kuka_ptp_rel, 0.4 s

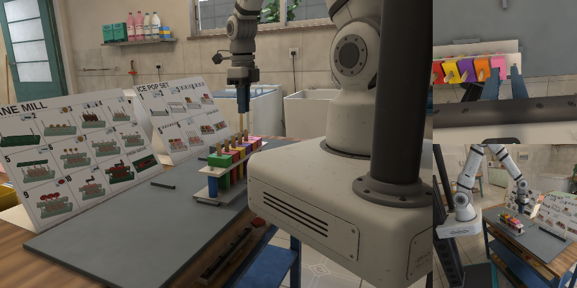R joints 5 22 123 0 35 -34, 489 -36 1015, 1 0 -100, 48 -88 0, 17. Torso joints 589. Base. Camera -287 516 1171, 83 -49 -26, -52 -86 -5

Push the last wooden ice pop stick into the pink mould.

PTP_REL {A1 4.99, A2 8.89, A3 -16.79, A4 0.06, A5 7.88, A6 -5.03}
